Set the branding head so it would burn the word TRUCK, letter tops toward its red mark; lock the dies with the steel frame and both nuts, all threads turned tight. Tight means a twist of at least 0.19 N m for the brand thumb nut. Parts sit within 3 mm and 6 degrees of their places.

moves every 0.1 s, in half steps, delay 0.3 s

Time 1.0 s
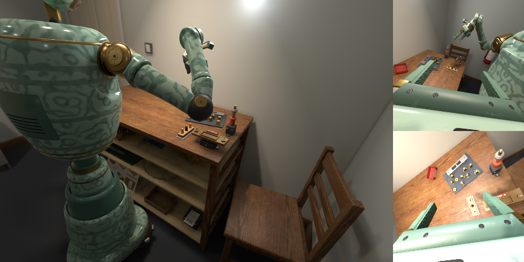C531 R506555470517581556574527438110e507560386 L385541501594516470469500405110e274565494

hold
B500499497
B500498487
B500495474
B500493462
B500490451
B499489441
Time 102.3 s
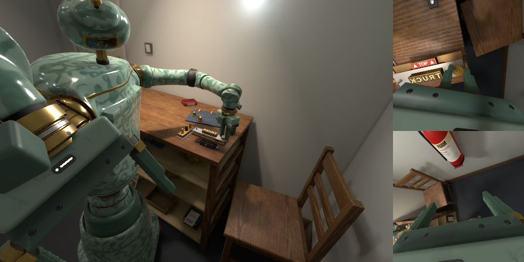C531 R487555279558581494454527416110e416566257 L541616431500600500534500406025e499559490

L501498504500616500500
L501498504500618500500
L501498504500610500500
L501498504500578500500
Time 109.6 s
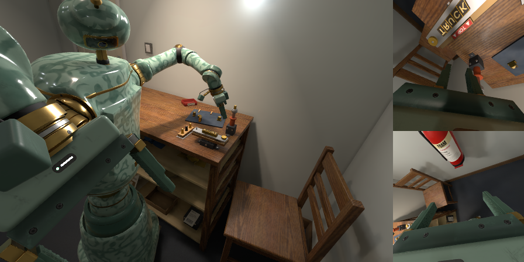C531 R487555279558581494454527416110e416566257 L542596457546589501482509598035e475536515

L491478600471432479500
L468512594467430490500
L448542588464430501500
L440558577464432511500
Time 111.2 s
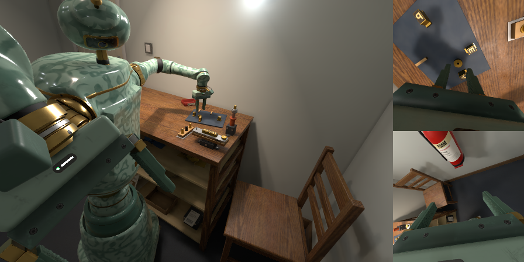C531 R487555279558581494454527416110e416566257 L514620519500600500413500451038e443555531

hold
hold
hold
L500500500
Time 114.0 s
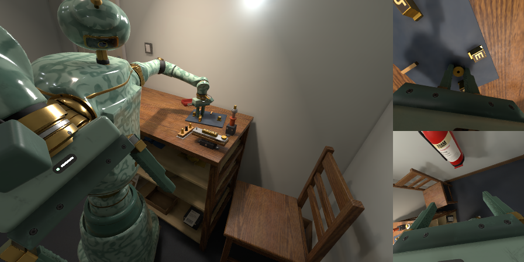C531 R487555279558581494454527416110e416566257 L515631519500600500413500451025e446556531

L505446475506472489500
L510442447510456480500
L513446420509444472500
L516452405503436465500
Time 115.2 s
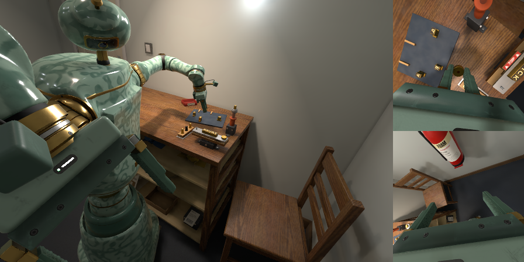C531 R488555279558581494454527416110e416566256 L519604482530595510496512401025e453549529

L458518400485440529500
L469522425492454522500e563502459
L480524453494470513500e539504472
L492526479497484507500
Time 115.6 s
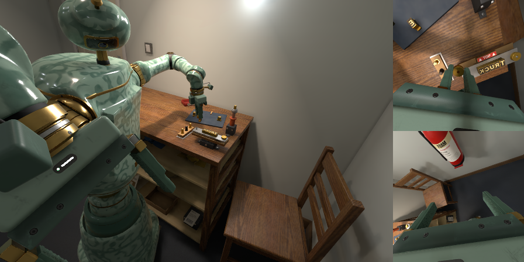C531 R487555279558581494454527416110e416566257 L509606457509600502550497413025e473546519

L495520495
L498510500
hold
hold
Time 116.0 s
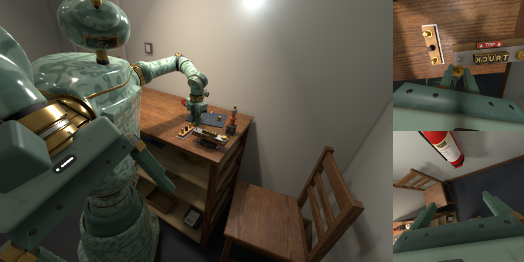C531 R487555279558581494454527416110e416566257 L505611448500600500566500425025e478547515

L500498500
hold
hold
hold
L500500502
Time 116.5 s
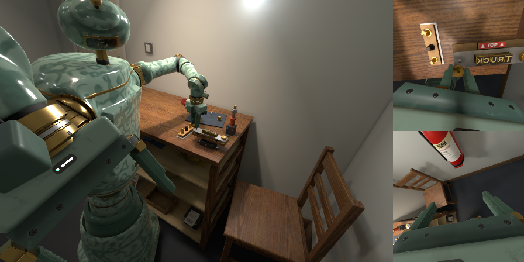C531 R487555279558581494454527416110e416566257 L505612448500600500566500425025e478548515

L505500505
L508498509
L508498509
L508498509
L508500509
L508500509
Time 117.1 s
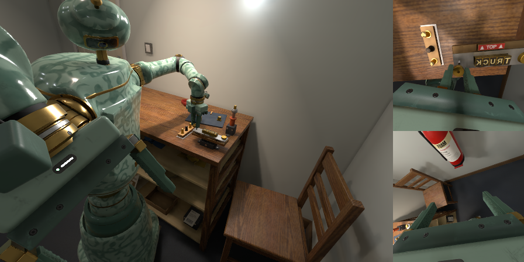C531 R487555279558581494454527416110e416566257 L506612449500600500566500425025e477548515

L505502507
L503504504
L500508500
L500510500
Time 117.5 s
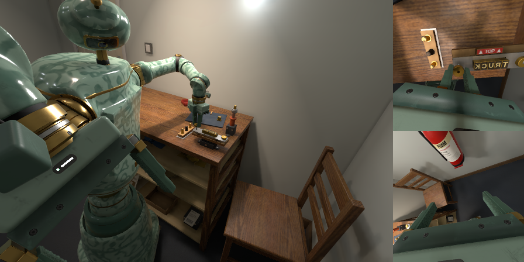C531 R487555279558581494454527416110e416566257 L508612451500600500566500425025e477548516

L500512500
L500512500
L500512500
L500510502
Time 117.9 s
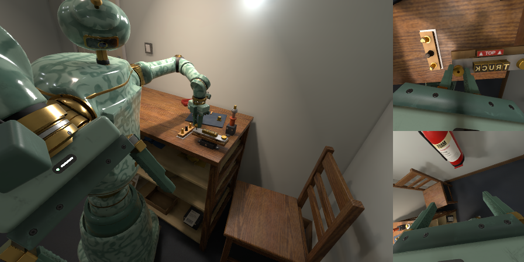C531 R487555279558581494454527416110e416566257 L508614451500600500566500425025e477549516

hold
L500500500
hold
hold
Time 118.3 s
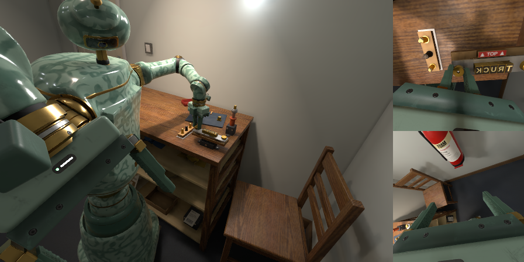C531 R487555279558581494454527416110e416566257 L508615451500600500566500425025e477549516

hold
hold
hold
L500500502500548500500
L500500502500594500500
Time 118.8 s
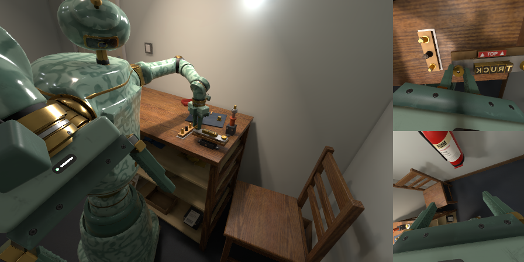C531 R487555279558581494454527416110e416566257 L508615451500600500566500425025e477549516

L500500502500612500500
L500500502500616500500
L500500502500618500500e501476496
L501500504500616500500
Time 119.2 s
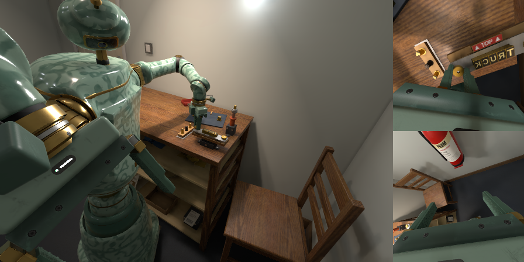C531 R487555278558581494454527416110e416566257 L508615451500600500518500402025e477548516

L501498504502618500500
L501498504502618500500
L501498506500616500500
L501498506502616500500
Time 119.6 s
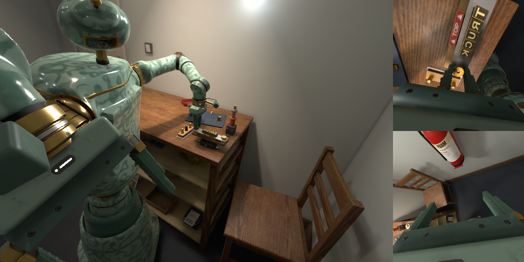C531 R487555278558581494454527416110e416566256 L508616451501600500438500422025e478544515

L503498505502618500500
L504498507502618500500
L504498507502616500500e496478493
L505498507502616500500e499478496
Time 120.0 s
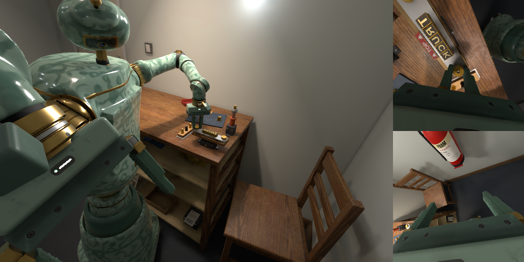C531 R487555278558581494454527416110e416566257 L508616450500600500400500496025e478542514

L505498507502616498500e499484496
L505498507500616498500e497484496
L505498505500616498500e500482492
L505498505502618498500e501494496
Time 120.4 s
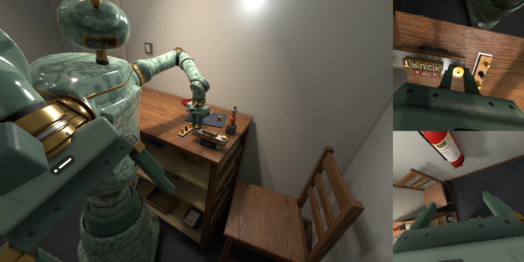C531 R487555278558581494454527416110e416566257 L508616451500600499431501572025e478538513

L507498505502616498500
L507498505502610498500
L507498505502580498500
L507498503500538498510
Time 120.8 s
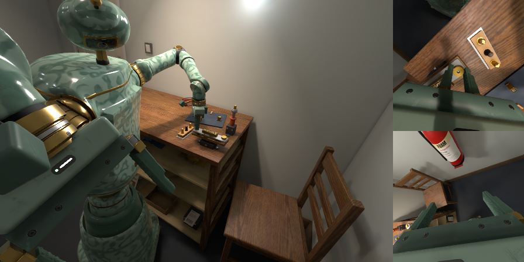C531 R487555279558581494454527416110e416566257 L507616451500600499509501600025e478537513

L507498503502470498509
L505500503502410498500
L500500500500382498500
L498498500500378498500
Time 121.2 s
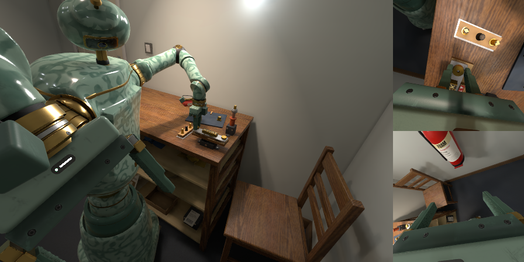C531 R487555279558581494454527416110e416566257 L508616451500600499533500594034e478536512

L498498500500378500500
L498500500500378500500
L500500500500378500500
L500500500500376500500
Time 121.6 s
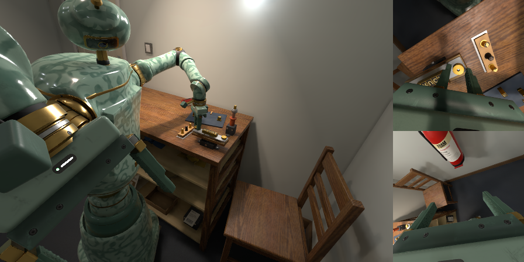C531 R487555279558581494454527416110e416566257 L508615451501600500449500586034e478540514

L500500500500376498500
L500500500500378498500e498508502
L498500500500378500500
L498500500500376500500
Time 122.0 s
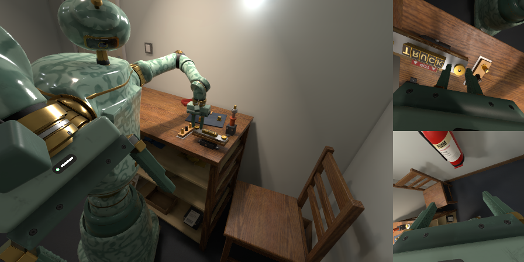C531 R487555279558581494454527416110e416566256 L509616451501600500401501514034e478544515

L498500500500376500500
L500498500500380500500
L500500500502380500500
L498500498502378500500
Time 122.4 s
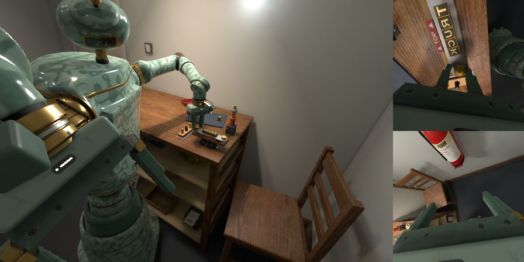C531 R487555279558581494454527416110e415566257 L508616451500600500428500431034e477546515

L498500498500378498500e498512502
L498500500500378498500
L500498500500376500500
L500498500500378500500
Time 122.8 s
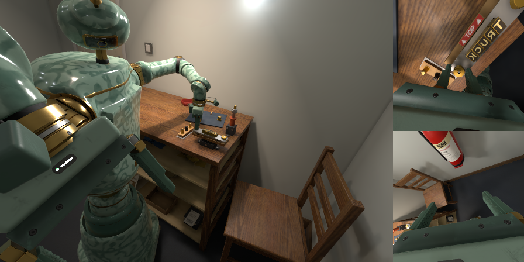C531 R487555279558581494454527416110e416566257 L508616451500600500508500400034e477550516

L500500500500378500500
L498500500500378500500
L498500500502376500500e502510500
L498500500502378500500
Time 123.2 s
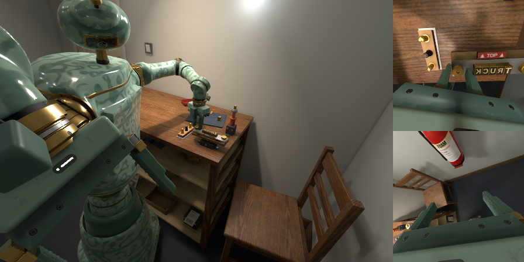C531 R487555279558581494454527416110e416566257 L508615451500600500576500435034e477553516

L500500500500376500500
L500500500500388500500
L500500500500428500500
L500500500500472500500
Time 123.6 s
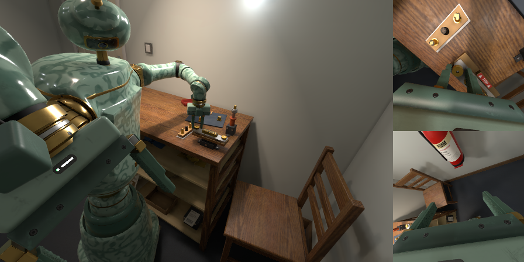C531 R488555279558581494454527416110e416566256 L508616451500600500595500531034e477557517

hold
hold
L498498500500550500467
L498498500500598500500
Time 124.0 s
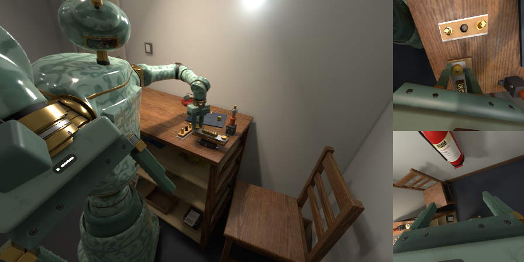C531 R487555279558581494454527416110e416566256 L509616451500600500580500560034e477559517

L504498501500618498500
L502498502500620500500e502476500
L502498502500620500500
L502498502500620500500
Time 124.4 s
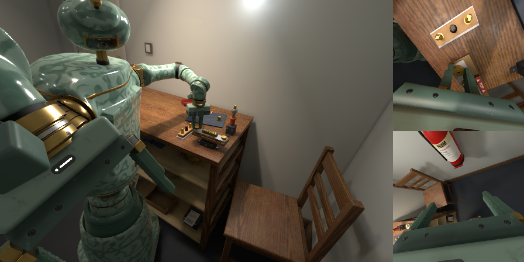C531 R487555279558581494454527416110e416566256 L508616451500600500600500509025e477557516

L502498502500622500500
L502498502500620500500
L502498502500622500500e502480498
L503498504498620500500
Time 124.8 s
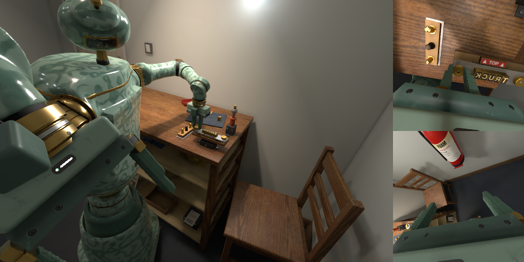C531 R487555279558581494454527416110e416566256 L508616451500600500571500430025e477553516

L503498504500620500500
L503498504500620500500
L503498504500620500500e500478498
L503498504500618500500
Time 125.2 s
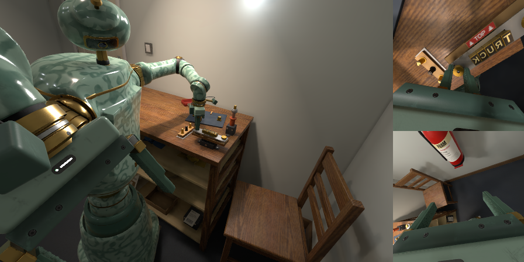C531 R487555278558581494454527416110e416566256 L508616451500600500491500400025e478550516

L503498504500618500500
L503498504500620500500
L503498504500620500500
L503498505500620500500e498476498
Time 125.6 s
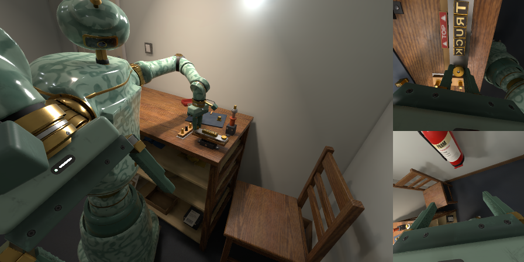C531 R487555278558581494454527416110e416566257 L508616451500600500418500442025e478546515

L503498505500620500500
L503498505500620500500
L505498505500622500500
L505498505500622500500
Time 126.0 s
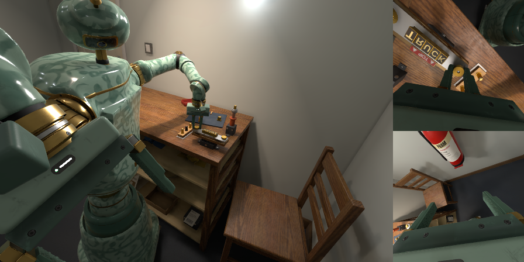C531 R487555278558581494454527416110e416566257 L508616451501600500403501525025e478542514

L505498505502620498500
L505498505502618498500
L505498505500618498500
L505498505500612498500e499480494
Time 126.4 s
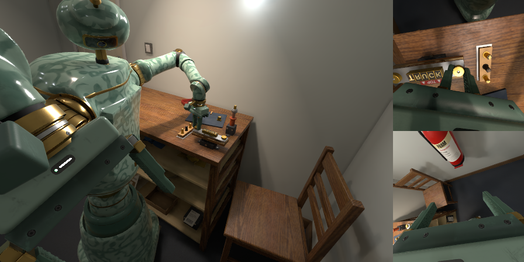C531 R487555279558581494454527416110e416566257 L508616451500600499458501591025e478540514

L505498503500582498500
L505498503502538498510
L505498503502470498509
L505498503500412500500
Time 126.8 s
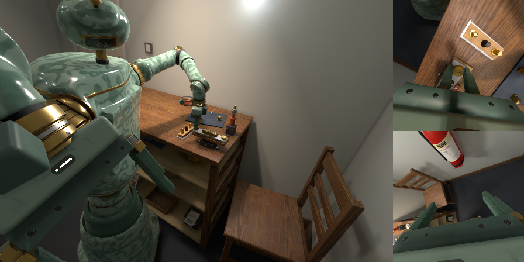C531 R487555279558581494454527416110e416566257 L508616451500600499531501595025e478537513

L500498500500384500500
L500498500500378498500
L498500500500378498500
L498500500500376500500e500510502
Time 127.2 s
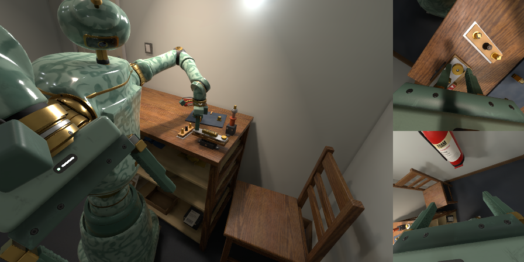C531 R488555279558581494454527416110e416566257 L509616451500600500482501598034e478539513

L498500500500378500500
L500500500500378500500
L500500500500376500500
L500500500500376500500
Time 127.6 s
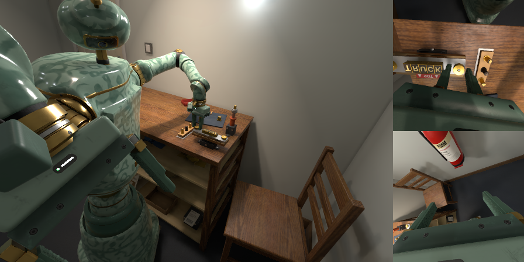C531 R487555279558581494454527416110e416566257 L508616451501600500413501548034e478541514

L498500500500378498500
L498498500502378498500e499514504
L498498500500376500500
L500500500500378500500
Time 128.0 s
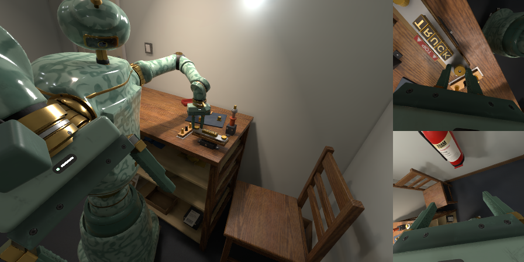C531 R487555279558581494454527416110e416566257 L508616451501600500407501462034e477546515

L500500500500378500500e500514502
L498500500500378500500
L500500500500378500500
L500500500502376500500
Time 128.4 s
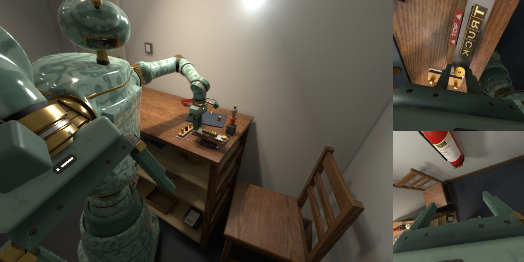C531 R487555279558581494454527416110e416566256 L508616451500600500473500404034e477549516

L500498500502378500500e502512500
L500498498500376498500
L498500500500378498500
L498500500500380500500
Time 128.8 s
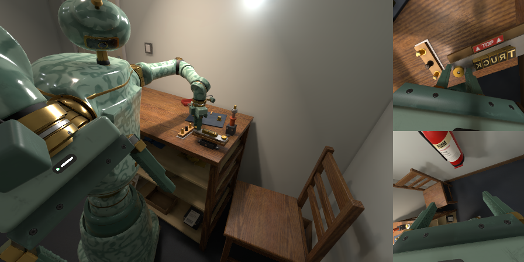C531 R487555279558581494454527416110e416566256 L508616451500600500558500419034e477552516

L500500500500378500500e500512500
L500500500500376500500
L498500500500378500500
L498500500500386500500
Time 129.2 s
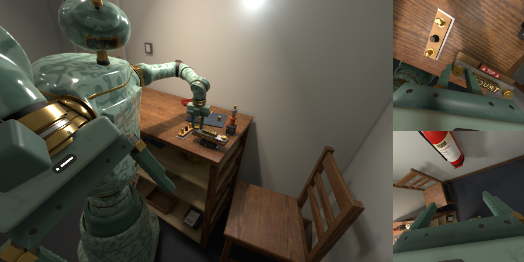C531 R487555279558581494454527416110e416566256 L508616451500600500600500495034e477556516

L500500500500428500500
hold
hold
hold
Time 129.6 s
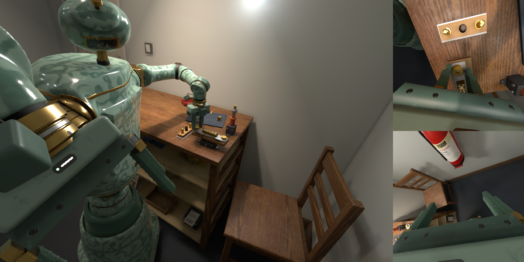C531 R487555279558581494454527416110e416566256 L508616451500600499577500564034e476559517

L498498500500550500467
L498498500500598500500
L500500500500618500500e504476497
L504498501500620500500
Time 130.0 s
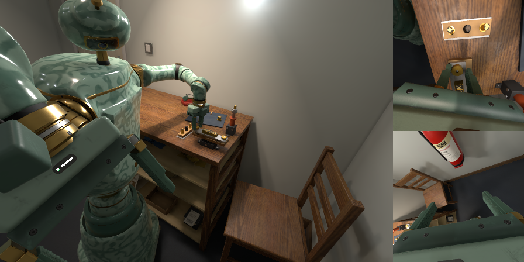C531 R487555279558581494454527416110e416566256 L508616451500600499583500555028e476559517

L502498502500620500500
L502498502500622498500
L502498502500622500500
L502498502500620500500
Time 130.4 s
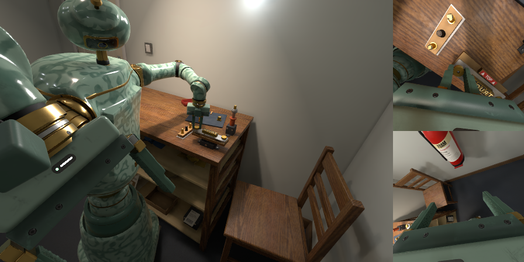C531 R487555279558581494454527416110e416566256 L508616451500600500596500473025e477555516

L502498502500622500500e500478500
L502498502500620500500
L502498502500620500500
L501498504500622500500
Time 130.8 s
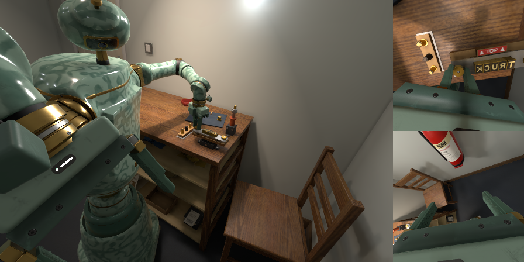C531 R487555279558581494454527416110e416566256 L508616451500600500539500408025e478551516

L501498504498620500500
L501498504500620500500e498480500
L503498504500620500500
L503498504500620500500
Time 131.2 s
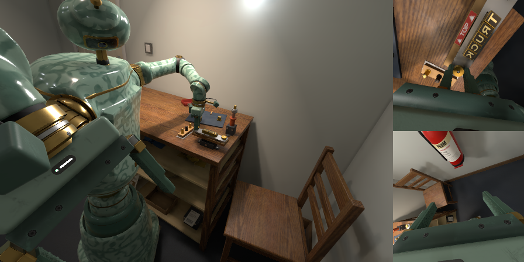C531 R487555278558581494454527416110e416566256 L508616451500600500453500412025e478548515

L503498505500620500500e499480496
L503498505500620500500
L503498505500620500500
L503498505500620500500
